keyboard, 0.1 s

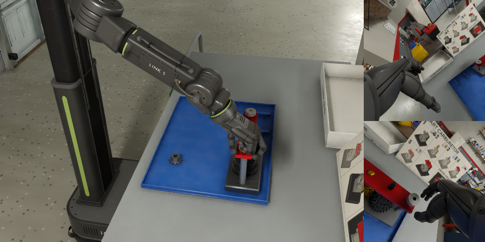R 127 643 770, 0 100 0, 97 0 -26, 36, tips 13 14 104, 20 63 105, 5 63 105, -8 34 56, -18 33 50. L 120 310 1201, 0 100 0, -98 0 22, 81, tips 13 10 103, 18 -89 104, 3 -90 105, -11 -90 102, -24 -88 86. Base. Camera 797, -2 58 82, 100 4 0

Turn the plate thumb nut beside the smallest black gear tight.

R> d3 f1 w8 L> d1
